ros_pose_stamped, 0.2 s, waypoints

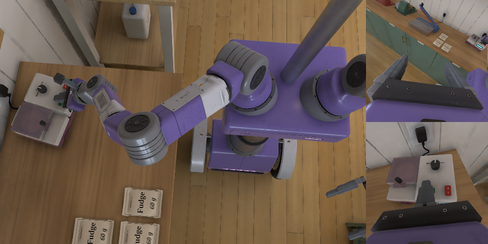R 72 -728 108, -3 -77 -64, -100 4 0, 0. L 380 87 341, 41 -77 -49, -88 -48 2, 94. Camera 419 -299 1201, -27 -1 -96, -8 100 1
right_pose: {position: {x: 0.0718, y: -0.7283, z: 0.1083}, orientation: {x: 0.626, y: -0.654, z: 0.294, w: 0.308}}
right_gripper: {position: 0.0000}
left_pose: {position: {x: 0.3798, y: 0.0871, z: 0.3415}, orientation: {x: 0.744, y: -0.436, z: 0.430, w: 0.268}}
left_gripper: {position: 0.0940}

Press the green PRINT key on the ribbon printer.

right_pose: {position: {x: 0.0728, y: -0.7282, z: 0.1053}, orientation: {x: 0.627, y: -0.654, z: 0.293, w: 0.306}}
right_gripper: {position: 0.0004}
left_pose: {position: {x: 0.3800, y: 0.0862, z: 0.3414}, orientation: {x: 0.744, y: -0.436, z: 0.430, w: 0.268}}
